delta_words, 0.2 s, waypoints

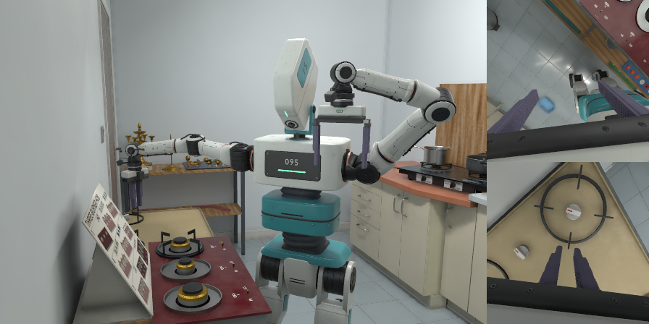R -502 542 1926, 1 100 -1, 52 1 85, 25. L 283 222 1230, 0 100 -1, -90 1 44, 128. Base. Camera 638, 0 18 98, 100 1 0

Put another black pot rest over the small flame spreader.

R left 7 away 7 tipaway 1 L right 0 tipaway 0 B500500500
